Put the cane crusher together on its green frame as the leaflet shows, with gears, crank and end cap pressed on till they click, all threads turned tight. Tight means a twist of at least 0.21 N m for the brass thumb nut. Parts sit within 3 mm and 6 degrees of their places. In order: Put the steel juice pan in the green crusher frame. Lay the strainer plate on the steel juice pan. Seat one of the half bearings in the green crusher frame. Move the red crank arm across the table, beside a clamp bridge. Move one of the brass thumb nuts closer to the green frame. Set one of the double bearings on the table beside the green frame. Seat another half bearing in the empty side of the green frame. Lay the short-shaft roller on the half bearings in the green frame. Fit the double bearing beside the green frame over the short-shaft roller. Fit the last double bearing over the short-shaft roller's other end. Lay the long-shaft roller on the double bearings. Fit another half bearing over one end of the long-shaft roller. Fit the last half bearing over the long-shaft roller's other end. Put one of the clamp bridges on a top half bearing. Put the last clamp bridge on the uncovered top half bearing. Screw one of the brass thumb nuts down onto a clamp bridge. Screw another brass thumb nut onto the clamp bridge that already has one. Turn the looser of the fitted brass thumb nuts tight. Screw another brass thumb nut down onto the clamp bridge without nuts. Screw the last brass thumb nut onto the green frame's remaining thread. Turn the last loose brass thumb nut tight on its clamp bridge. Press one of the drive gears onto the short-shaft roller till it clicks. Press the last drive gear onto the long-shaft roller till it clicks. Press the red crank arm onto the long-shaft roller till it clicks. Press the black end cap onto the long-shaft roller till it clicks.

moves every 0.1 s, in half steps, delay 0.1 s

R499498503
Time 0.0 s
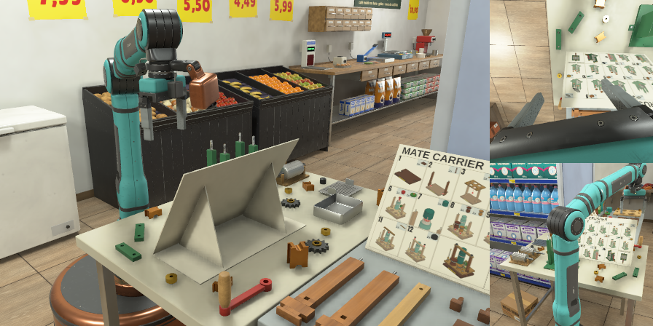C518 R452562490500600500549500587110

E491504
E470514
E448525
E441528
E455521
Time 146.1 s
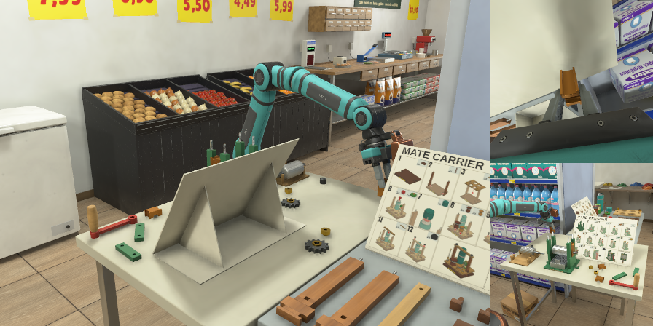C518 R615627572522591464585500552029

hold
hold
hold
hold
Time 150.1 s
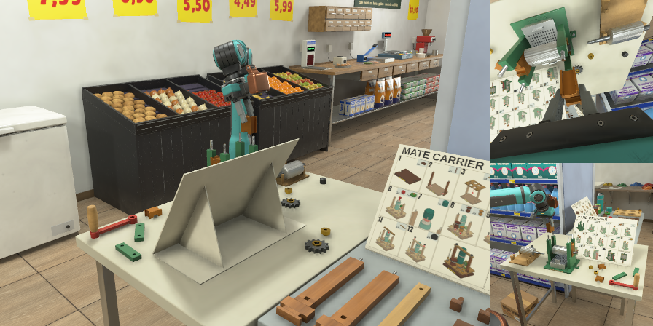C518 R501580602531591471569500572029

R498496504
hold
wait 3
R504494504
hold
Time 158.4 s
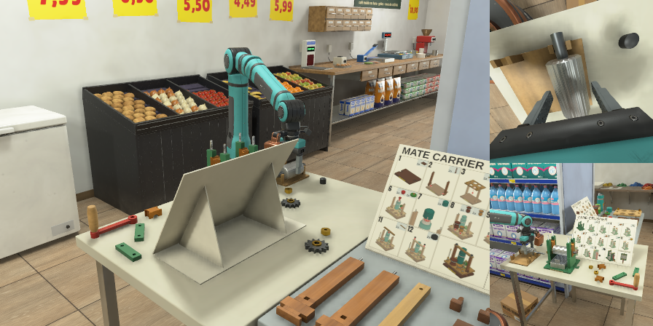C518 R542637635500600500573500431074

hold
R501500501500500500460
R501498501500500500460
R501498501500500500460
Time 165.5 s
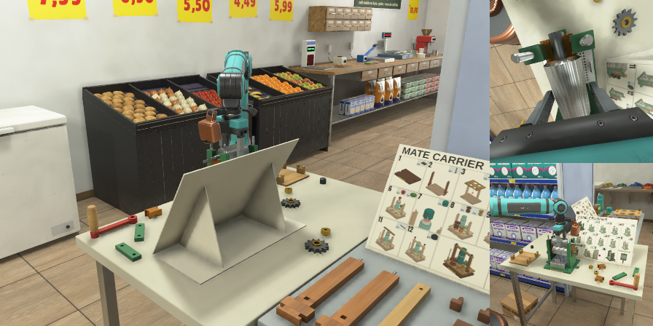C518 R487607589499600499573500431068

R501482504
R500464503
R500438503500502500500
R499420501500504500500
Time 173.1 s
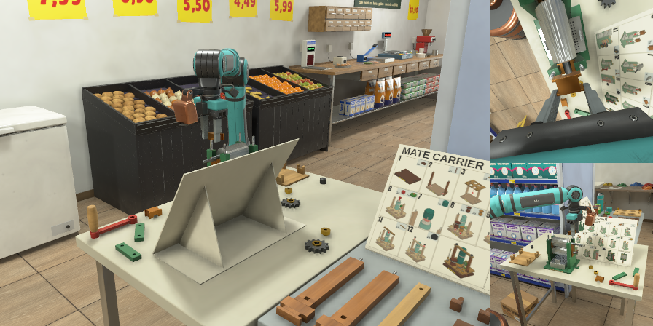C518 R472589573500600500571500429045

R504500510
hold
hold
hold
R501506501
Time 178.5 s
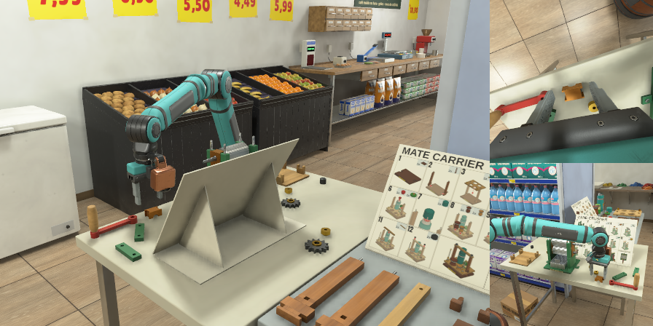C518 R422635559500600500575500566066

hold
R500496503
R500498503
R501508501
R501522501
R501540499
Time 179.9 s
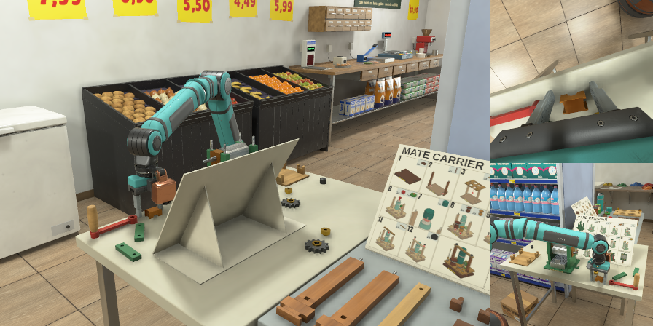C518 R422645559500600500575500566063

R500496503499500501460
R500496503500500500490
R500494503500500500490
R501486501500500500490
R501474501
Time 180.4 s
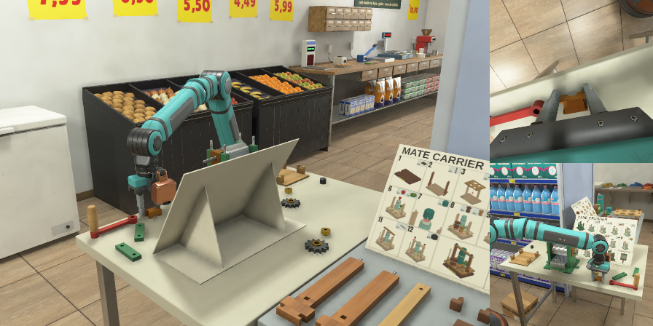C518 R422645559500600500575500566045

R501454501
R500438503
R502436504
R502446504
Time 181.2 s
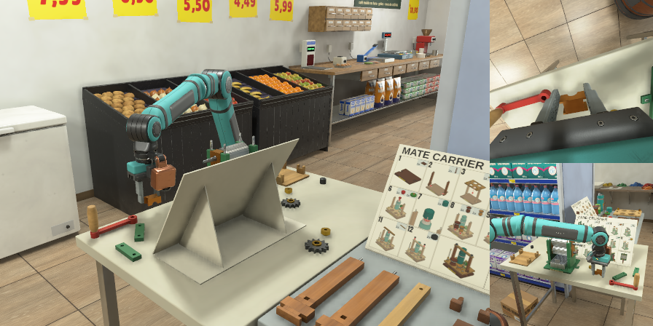C518 R422634559500600500575500566045

hold
R509480508500506500500
R519462514500514500500
R537430524500528500500
R554402532498540499500
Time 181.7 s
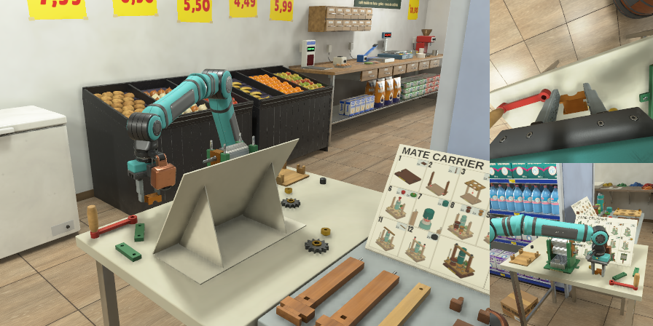C518 R423632560500600500577500564045

R566380539498548499500
R574368544498554499500
R577364546500556500500
R581366548500556500500
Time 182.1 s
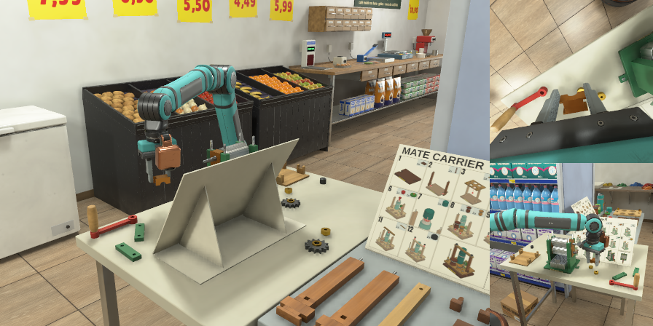C518 R432617565500600500589500545045

R583370549500556500500
R588374554501556498500
R598386561500558498500
R609402566500558498500
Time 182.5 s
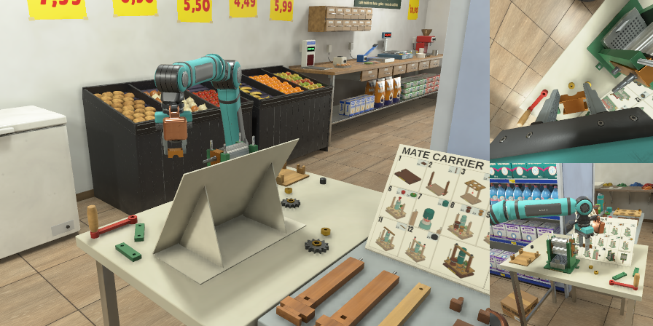C518 R445597572500600500599500516045

R620430572500558500500
R630456578500556500500
R634480580500556500500
R638498582500556500500
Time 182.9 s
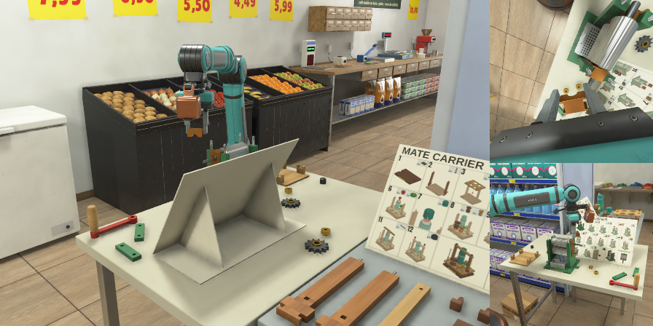C518 R462584582500600500599500485045

R638510583500558498500
R637518583499558498500
R634520582499556498500
R628522577500552500500
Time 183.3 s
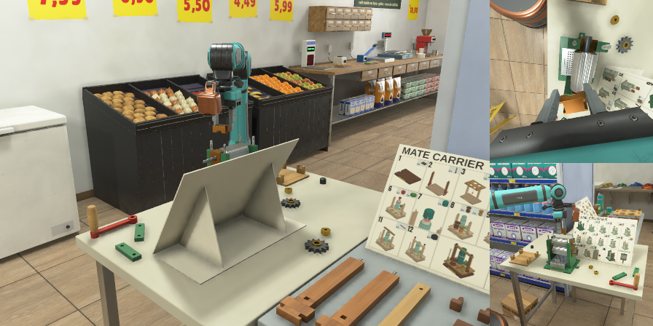C518 R484585594500600500590500455045

R606518565500544500500
R580514549500534500500
R546506530
R523502514
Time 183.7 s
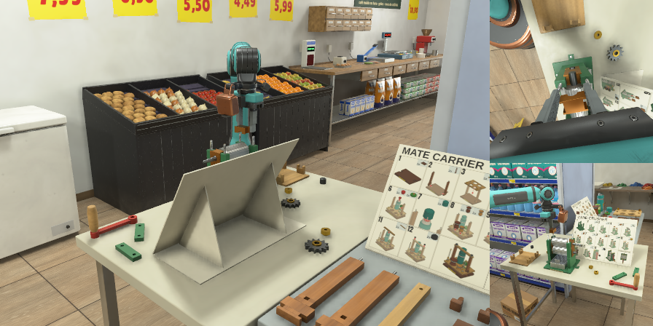C518 R500589604499600500577501436045

hold
hold
hold
R498506504
R498518504
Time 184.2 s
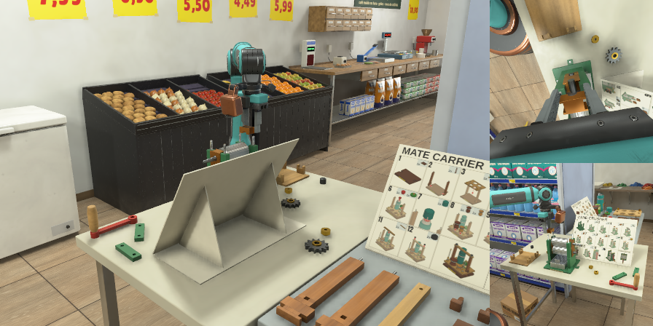C518 R504590606500600500573500431045

R498534504
R500544506
R500546503
R500540503
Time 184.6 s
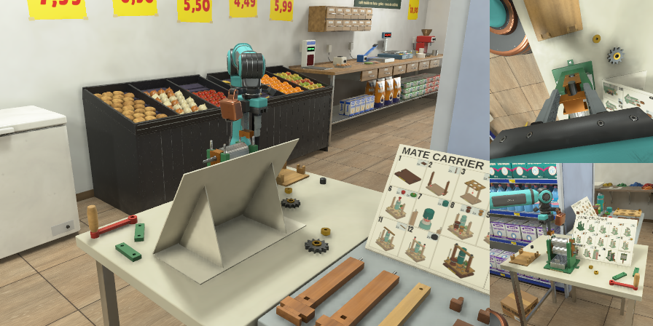C518 R504594606500600500573500431045

R500534503
R500526503
R501522504
R500518503
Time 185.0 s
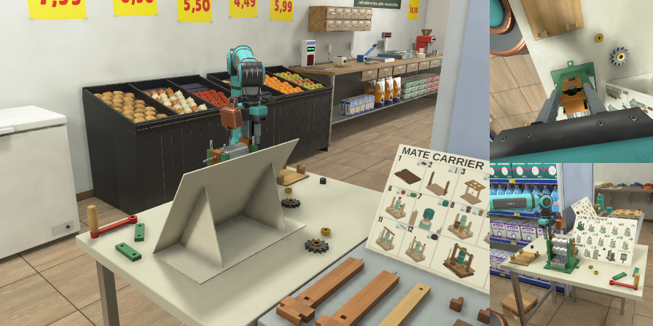C518 R504601607500600500573500431045

R501516501
R501512501
hold
R500502503
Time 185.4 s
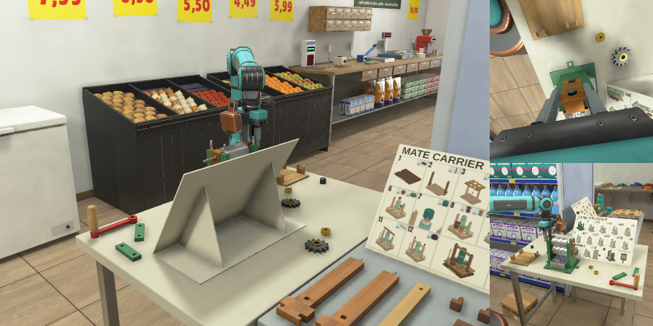C518 R504603607500600500573500431045

hold
hold
R500500503500500500513
hold
hold
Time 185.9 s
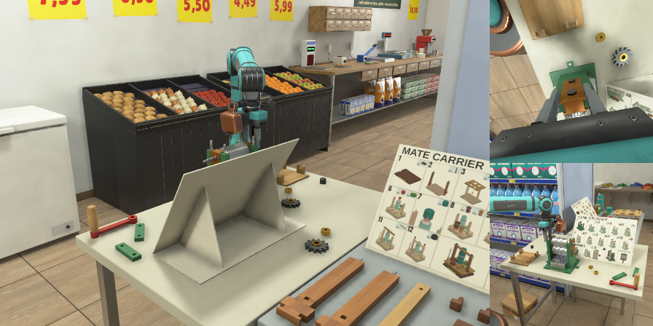C518 R504604607500600500573500431047

hold
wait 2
R500480503
R501462504
R501434504
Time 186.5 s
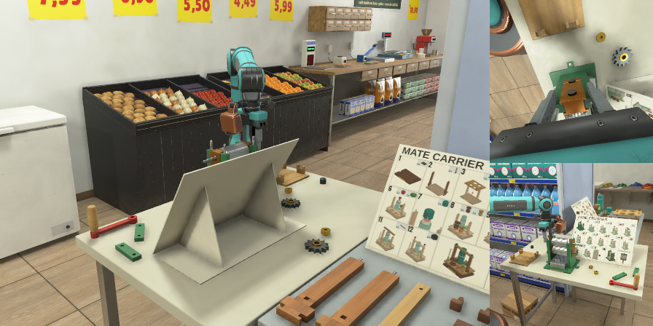C518 R504604607500600500573500431058

R501418501
R495410491499500501500
R482418478499502501540
R463438452496502501540
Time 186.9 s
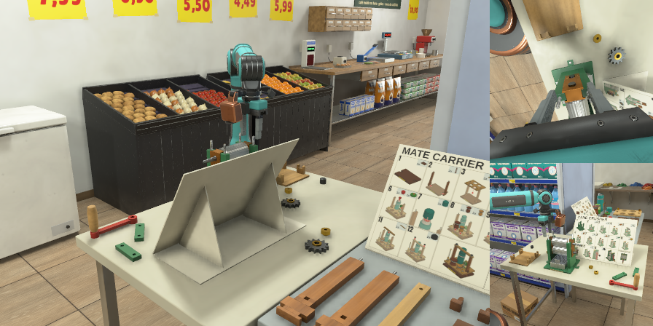C518 R504593606500600500573500431058

R441458426494502503540
R424478401493500504528
R412488385494502506500
R405494378494502506500
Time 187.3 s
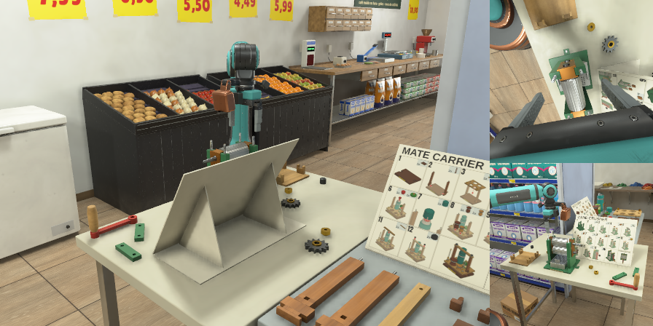C518 R497585597499600497572499431110

R402496375493502504500
R400496374491500506500
R403496374491500506500
R403498374493502507500
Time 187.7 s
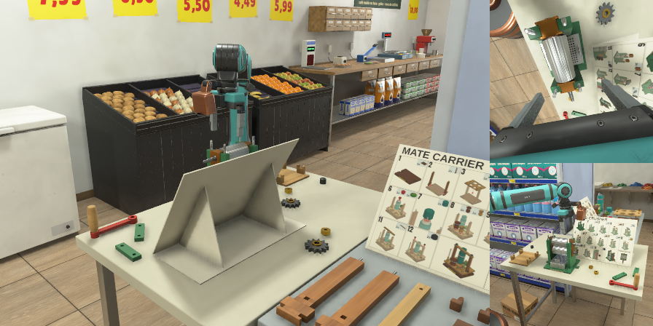C518 R482585577496600494572499430110

R403502374493502507500
R401506373493502507500
R403512373493502507500
R405520375493502507500
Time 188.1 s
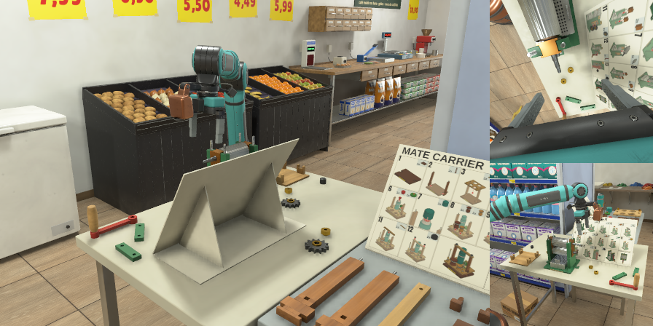C518 R466585557493599491571499430110

R407534378493502507500
R410552384493500507500
R414568388493500507500
R419584397493502507500
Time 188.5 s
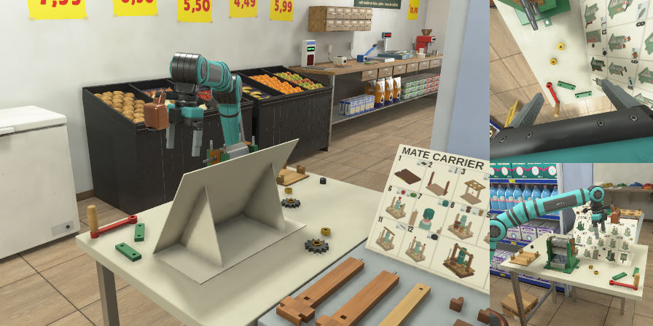C518 R452590538490599488571499429110

R422594402493502507500
R428602408493502507500
R429608410
R430610411496502507500
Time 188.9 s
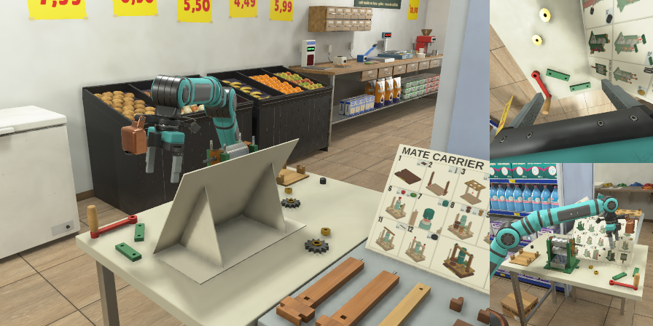C518 R439604521486598485570499429110

R431612413494502509500
R434610413494502509500
R438604420493500507500
R448586433494500506500
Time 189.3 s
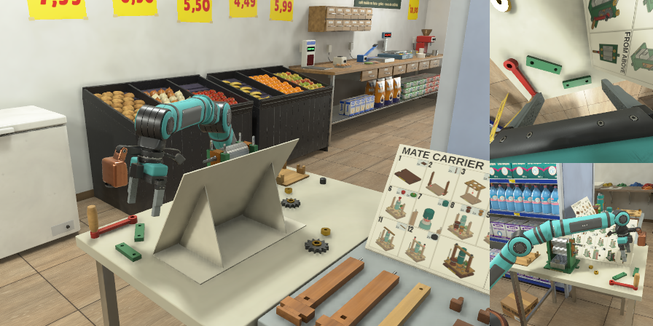C518 R428621507483597483569500428110

R460564453
R477536472
hold
R497504497
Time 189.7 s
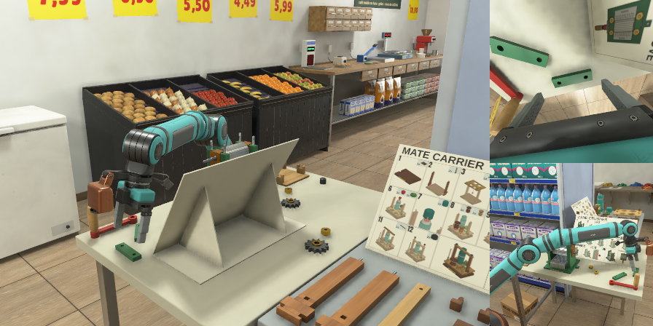C518 R421634498481596481569500428110

hold
hold
R501510501
R504524501
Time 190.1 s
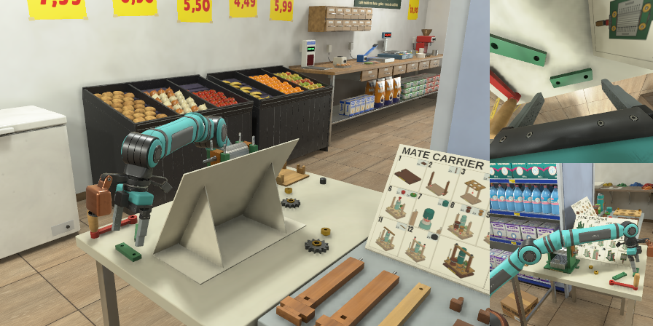C518 R421635497480596481569500428110

R506540500
R504548501499502501500
R501544501
R501534501
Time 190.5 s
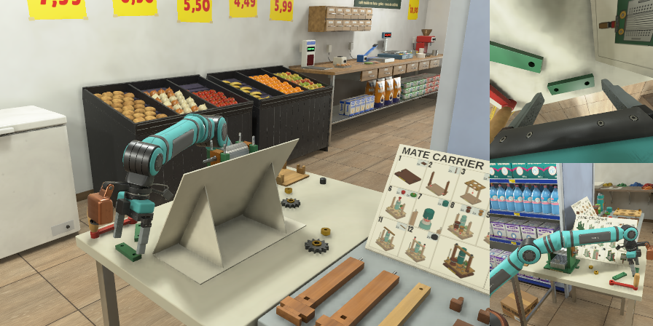C518 R421641497480596481569500428110

R501518501500500500500
hold
hold
R500498503500500500460
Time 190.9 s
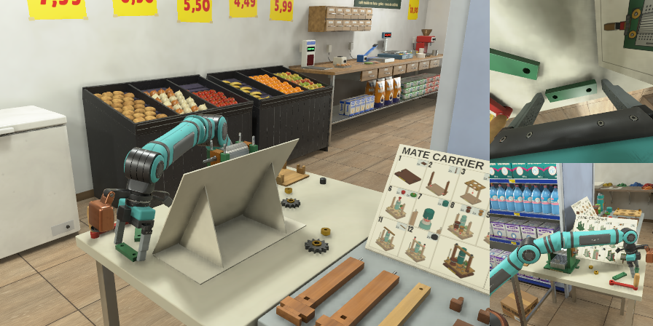C518 R421645497480596481569500428110

R500496503500500500460
R500496503500500500460
R502496504500500500490
R502494504500500500490
R502488504500500500490
R500476503
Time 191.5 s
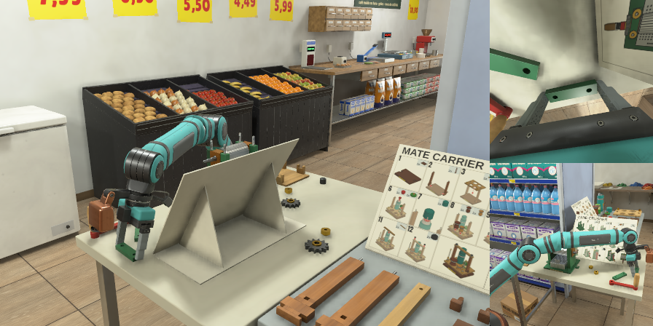C518 R421645497480596481569500428092

R500454503
R500436503
R502434504
R503444503
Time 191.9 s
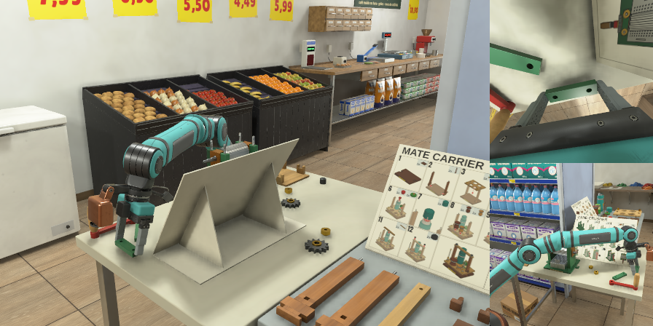C518 R421640497480596481569500428092

R503464503
hold
hold
R500494503
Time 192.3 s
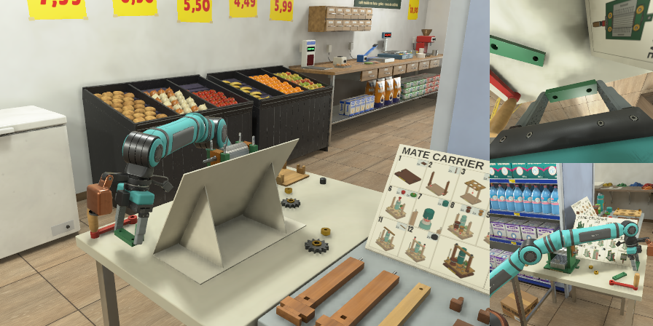C518 R421634497480596481569500428092

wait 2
R504482510
R512466520
R523436536
R534408552
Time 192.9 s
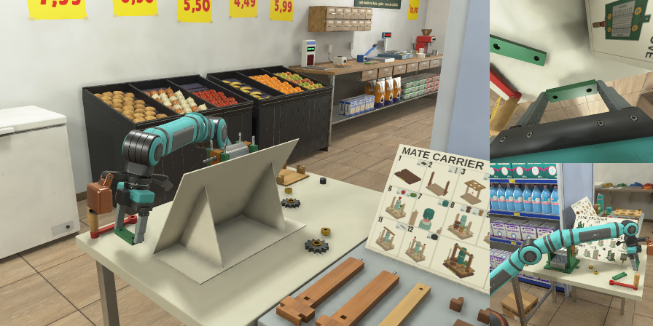C518 R422632498480596481569500428092

R542388563499498501500
R547376570
R550374573500498500500
R551372574
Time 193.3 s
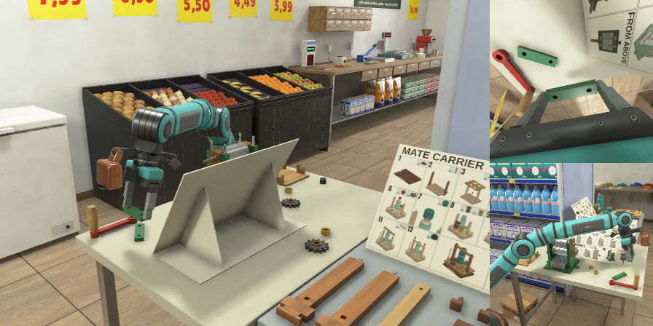C518 R427618506480596481570500428092

R553376577
R556380583500498500500
R560386590
R565396597
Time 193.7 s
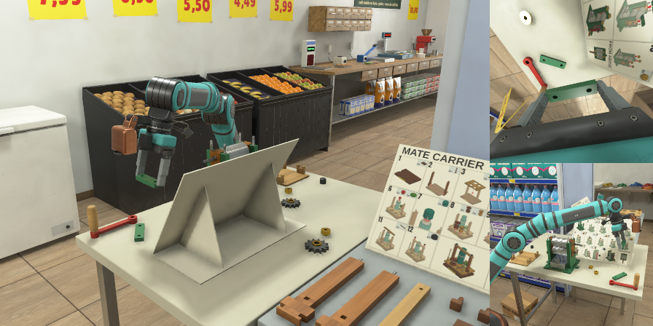C518 R435599517480596481570500429092

R571414607500498500500
R578432614
R582452621
R585468624500498500500
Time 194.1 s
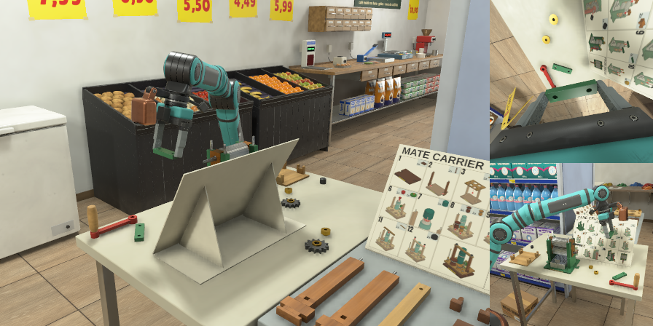C518 R446585532480596480571500429092

R586484626
R587494628
R584502628500498500500
R585508627
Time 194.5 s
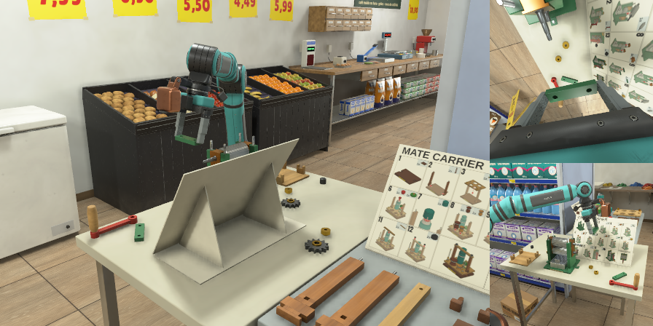C518 R459582551480596480571500430092

R582518624
R579524616
R564526594
R546522570500498500500
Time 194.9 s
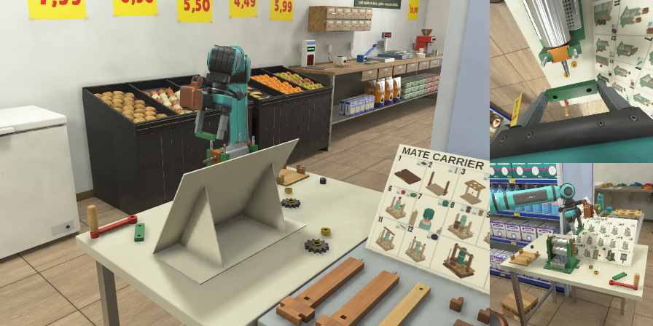C518 R471585570480596480572500430092

R526514541
hold
hold
hold
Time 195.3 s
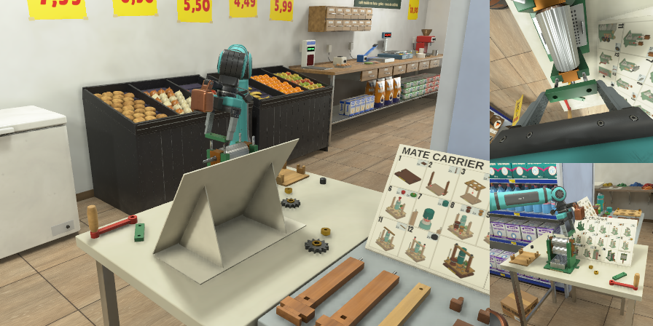C518 R477588578480596479572500431092

hold
R501502504
R501508504
R500516503
R501520501
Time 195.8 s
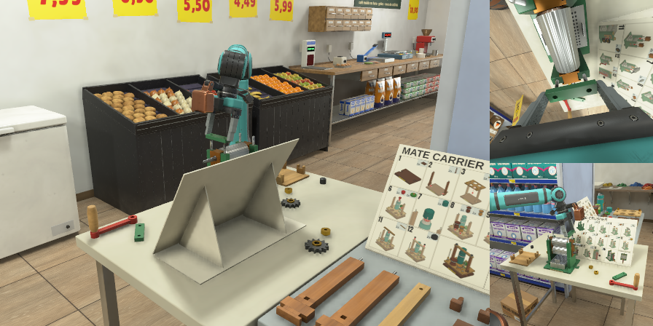C518 R477589579480596480572500431092

R501524501
R501528504501500499500
R501528504
R501524504
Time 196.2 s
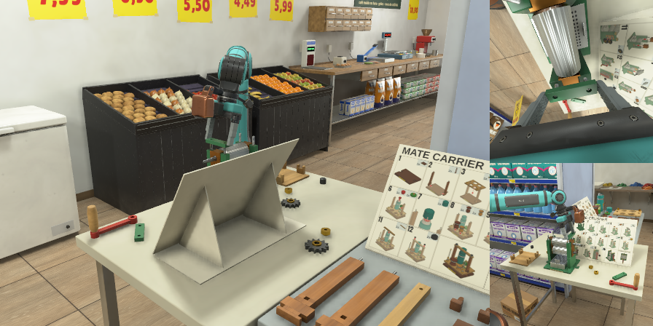C518 R477593578480596480572500431092

R503520503
R503516503
hold
R501502504
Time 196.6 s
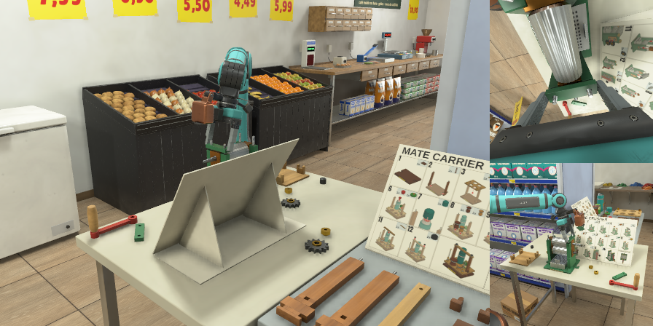C518 R477597578480596480572500431092

hold
hold
R501496504500500500512
hold
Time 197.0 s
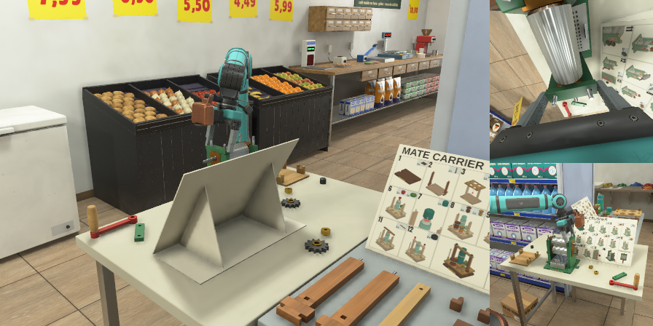C518 R477598578481596480572500431096

hold
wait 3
R504482507
R507464510
R507444510500502500500
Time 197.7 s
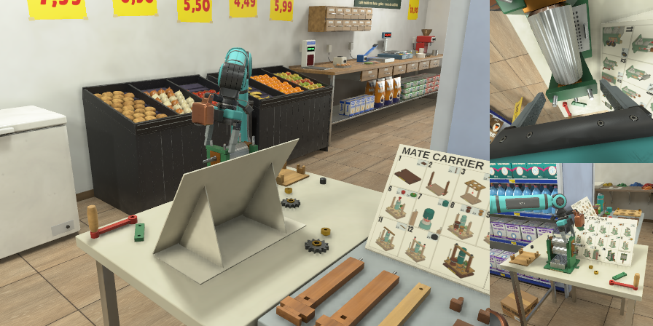C518 R477598579481596480572500431104

R504436507500504500500
R489452491500508500500
R471478473500512500506
R445512447500518500500
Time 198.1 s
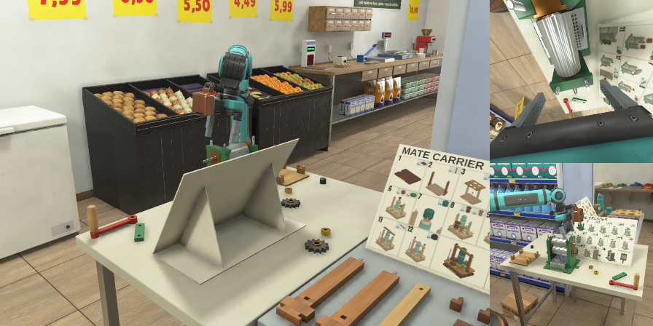C518 R478589579480596480571500430104

R424540426500522500500
R408552411500526500500
R399552403500528500500
R392540399500528500500
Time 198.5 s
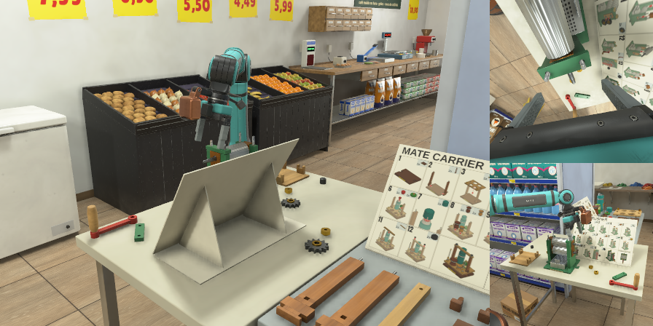C518 R470592571479596482564500424110

R391532395500528500500
R389534396499528502500
R394546399499528502500
R401566407499528502500
